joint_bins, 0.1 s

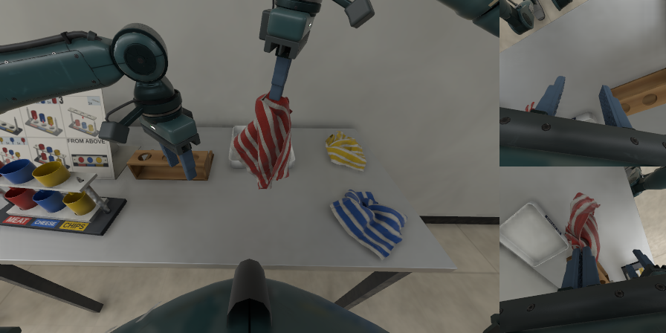R joints 116 22 -84 82 113 -99 -5, 465 -51 341, 6 13 -99, -94 35 -1, 3. L joints 103 42 -88 112 104 -96 32, 401 143 208, 0 0 -100, 64 77 0, 52. Torso joints 394. Base. Head 0 43. Camera 112 0 478, 73 0 -68, 0 -100 0

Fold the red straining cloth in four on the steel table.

130 127 129 127 128 126 128 11 128 128 128 128 128 128 128 120 128 128 128 128 128 128
